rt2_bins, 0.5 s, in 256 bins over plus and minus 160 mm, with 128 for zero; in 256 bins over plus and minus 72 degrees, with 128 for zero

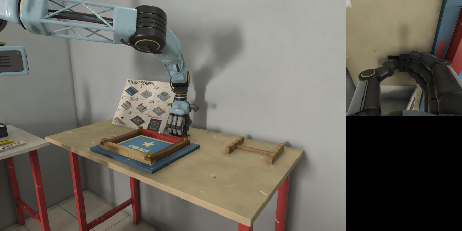R 819 108 24, -1 -1 -100, -94 -34 1, 26, tips 0 -26 176, 30 23 178, 0 24 178, -30 24 178. Camera 168 -948 433, 48 84 -25, 86 -50 -2

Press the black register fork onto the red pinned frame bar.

0 128 128 128 128 128 128 241 128 138 124 128 123 126 128 123 126 128 125 126
